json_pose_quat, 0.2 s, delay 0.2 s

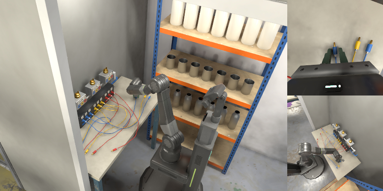R 527 -291 818, 17 -34 -93, -90 -44 0, 24. Base. Camera -249 1150 2256, 33 -68 -66, -88 -47 4
{"arm": {"position": [0.527, -0.291, 0.818], "rotation": [0.100, 0.832, -0.521, 0.162], "gripper": 0.024}, "base": [0.000, 0.000, 0.000]}

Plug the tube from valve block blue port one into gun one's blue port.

{"arm": {"position": [0.527, -0.290, 0.815], "rotation": [0.100, 0.832, -0.521, 0.161], "gripper": 0.000}}
